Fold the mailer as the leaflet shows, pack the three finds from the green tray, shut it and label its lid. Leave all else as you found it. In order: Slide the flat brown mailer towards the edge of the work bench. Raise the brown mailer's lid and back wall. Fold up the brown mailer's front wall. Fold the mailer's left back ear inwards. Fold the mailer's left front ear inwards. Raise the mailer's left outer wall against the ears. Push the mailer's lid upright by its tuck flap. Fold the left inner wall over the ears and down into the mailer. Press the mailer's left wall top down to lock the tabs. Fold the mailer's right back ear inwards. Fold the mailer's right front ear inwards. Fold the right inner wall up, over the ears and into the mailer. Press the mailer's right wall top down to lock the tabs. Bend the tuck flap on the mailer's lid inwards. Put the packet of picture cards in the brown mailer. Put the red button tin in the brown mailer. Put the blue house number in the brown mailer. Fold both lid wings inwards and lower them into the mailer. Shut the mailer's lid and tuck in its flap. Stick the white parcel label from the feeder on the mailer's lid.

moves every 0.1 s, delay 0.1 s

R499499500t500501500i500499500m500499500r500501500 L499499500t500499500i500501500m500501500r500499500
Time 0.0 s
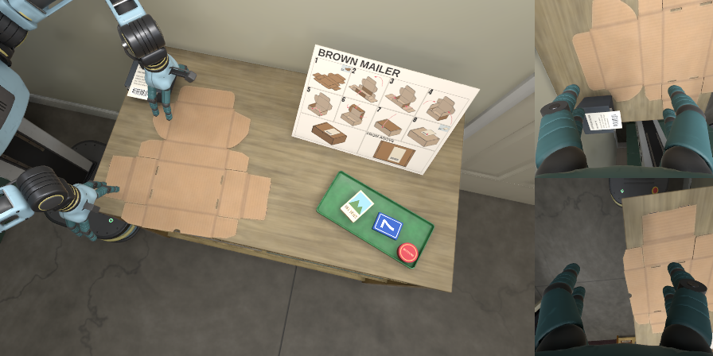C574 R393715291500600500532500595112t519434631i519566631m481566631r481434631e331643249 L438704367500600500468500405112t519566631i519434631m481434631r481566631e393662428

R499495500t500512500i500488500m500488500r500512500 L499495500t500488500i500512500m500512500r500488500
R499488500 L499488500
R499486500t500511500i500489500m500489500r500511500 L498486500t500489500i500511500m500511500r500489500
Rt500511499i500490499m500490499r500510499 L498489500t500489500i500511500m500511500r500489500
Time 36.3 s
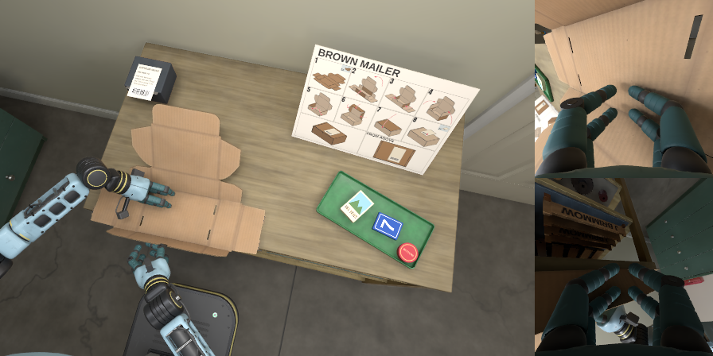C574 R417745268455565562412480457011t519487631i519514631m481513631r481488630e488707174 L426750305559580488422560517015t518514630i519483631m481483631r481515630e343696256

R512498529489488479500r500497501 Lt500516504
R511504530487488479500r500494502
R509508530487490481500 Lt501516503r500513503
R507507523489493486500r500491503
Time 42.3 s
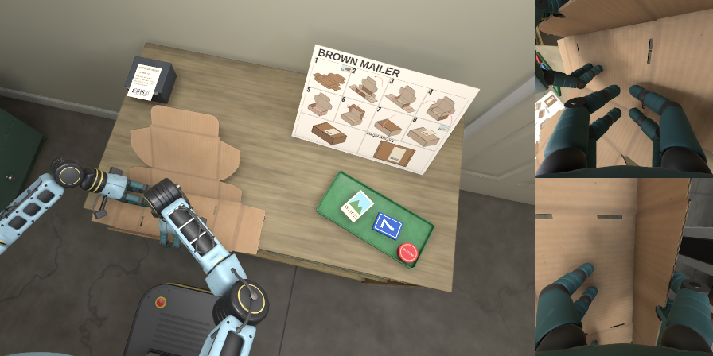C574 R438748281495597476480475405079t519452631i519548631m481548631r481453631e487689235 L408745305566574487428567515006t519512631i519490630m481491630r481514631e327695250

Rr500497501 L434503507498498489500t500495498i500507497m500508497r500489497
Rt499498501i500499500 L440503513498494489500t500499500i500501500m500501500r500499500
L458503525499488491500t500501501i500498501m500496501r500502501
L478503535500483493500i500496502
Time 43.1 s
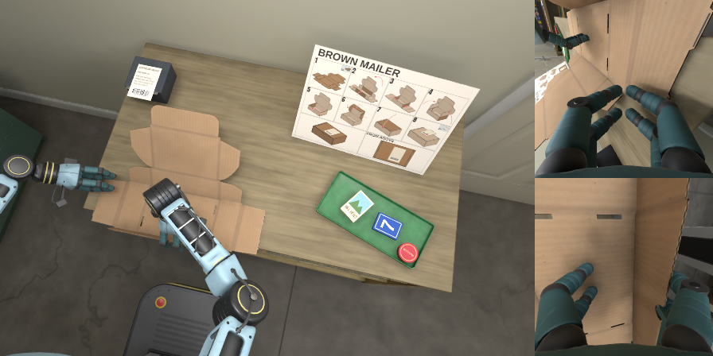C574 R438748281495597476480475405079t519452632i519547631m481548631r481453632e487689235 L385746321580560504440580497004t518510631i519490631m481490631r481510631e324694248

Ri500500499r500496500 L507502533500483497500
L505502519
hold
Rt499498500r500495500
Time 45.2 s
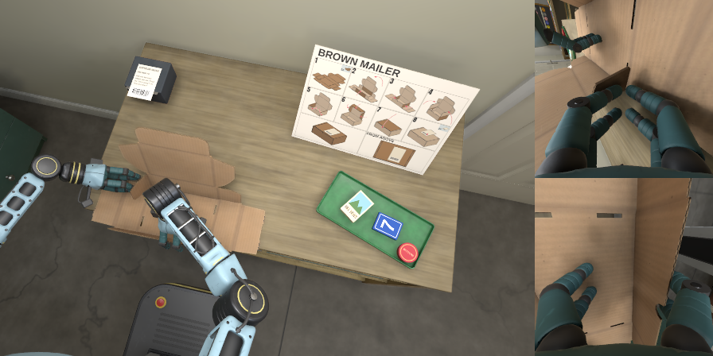C574 R438748282495597476480475405080t519452631i519548631m481548631r481452631e487689235 L404745315581557492443582506003t518510631i519490631m481490631r481510631e331696251

L524487476i500499501
L521490480
Rr500495500 L514494487
Rt499499500 L500499494
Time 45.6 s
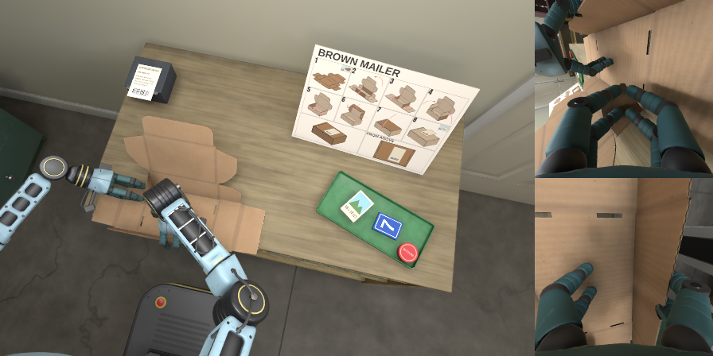C574 R438748281495597476480475405080t519452631i519548631m481548631r481451631e487689235 L410742308580558484444582512004t518510631i519489632m481491631r481510631e331696250

L482504498m500498501
Rr500496500 L468507498m500497501
L459509498
Ri500500501 L456509497
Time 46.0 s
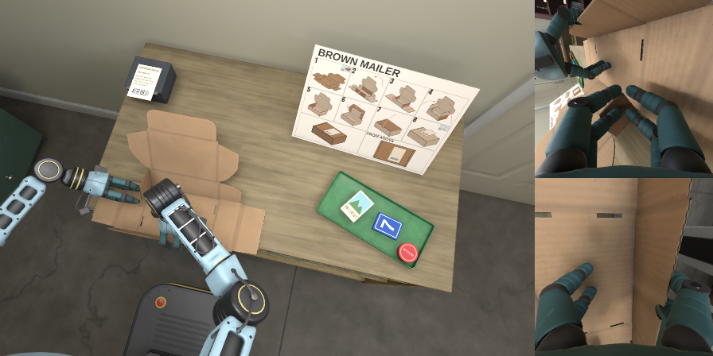C574 R438748281495597476480475405080t519452631i519548631m481548631r481451631e487689235 L402743307580557484444582512005t518510631i519489632m481490631r481510631e327696248

L455510497m500499500
L455509491500501504500m500501500
Ri500499500 L455507479502501511500
L458505464503500515500m500501500e453482471
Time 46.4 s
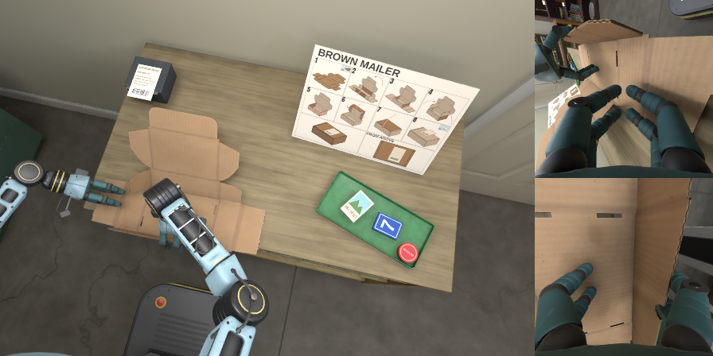C574 R438748281495597476480475405081t519452631i519549632m481548631r481451631e487689235 L388746304578560484441580513005t518510631i519489632m481489631r481510631e319694244

Rr500496500 L465503449503500514500
L474503438501500510500
Rt498499500 L482502432500501505500
Rr500497501 L499502439
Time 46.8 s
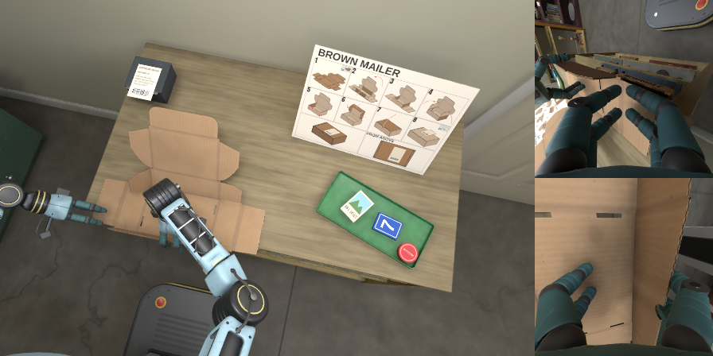C574 R438748281495597476480475405080t519452631i519548631m481548631r481451631e487689235 L377747287570571487431571514005t518510631i519489632m481490631r481510631e303687231

L524501454
L538501478
Rr500498501 L537500503
Rt500500501 L529500521
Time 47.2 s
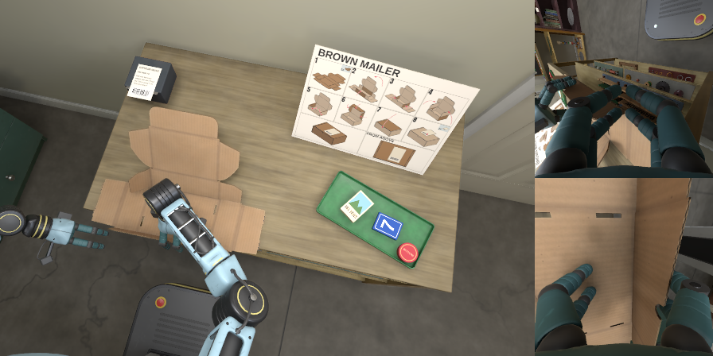C574 R438748281495597476480475405081t518451631i519548631m481548631r481451631e487689235 L384748276569571486431571515005t518510631i519489632m481490631r481510631e301685226

Ri500499499 L523500530
Rt500500501r500498501 L523500532
Rr500498501 L525500530
Ri500501500 L528499528
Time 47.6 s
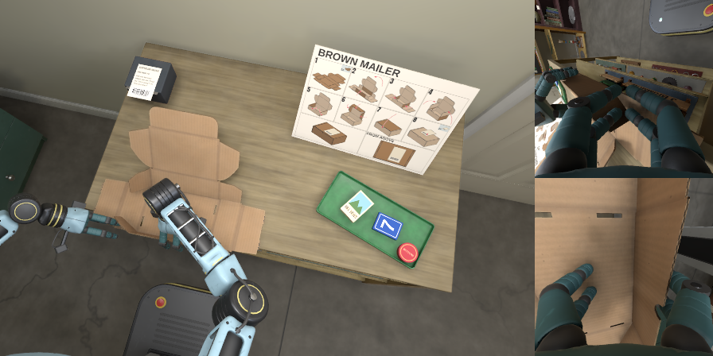C574 R438748282495597476480475405079t518452631i519547631m481548631r481452631e487689235 L393747286570570486431571515005t518510631i519489632m481490631r481510631e310692234

L530498525
L531497524m500499500
L531496523
Rt501499500 L532497516m500498500
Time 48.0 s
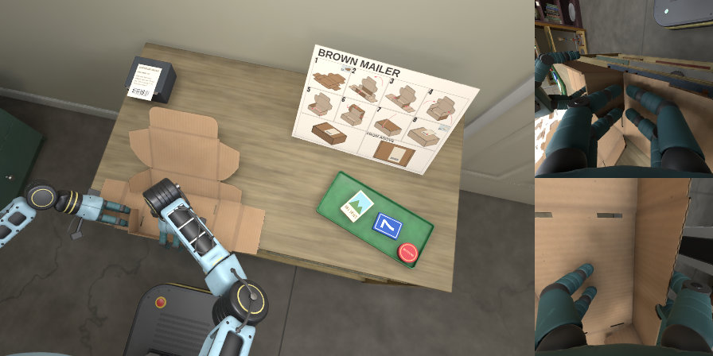C574 R438748282495597476480475405080t518452631i519548631m481548631r481452631e487689235 L402747293569570485431571515005t518510631i519489632m481491631r481510631e319696241

L533497505
L532499491i500499500m500499500
L530499480i500498500
Ri500500501 L523499479
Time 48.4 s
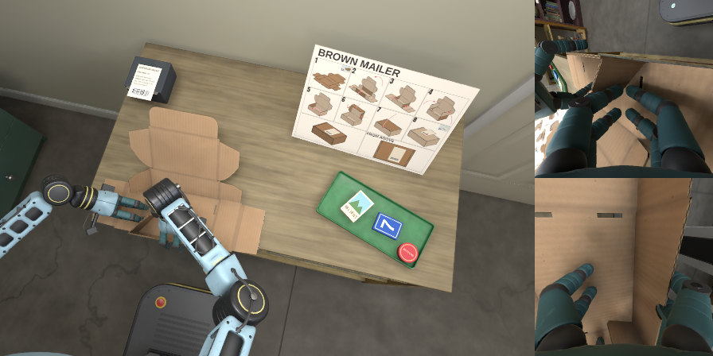C574 R438748282495597476480475405080t518452631i519548631m481548631r481452631e487689235 L411746293569571486431571515002t518510631i519492631m481489631r481510631e324697243

L514500485i500497501
Ri500499501 L498501497i500497501
L479501509i500497501
Ri500498500 L461500516
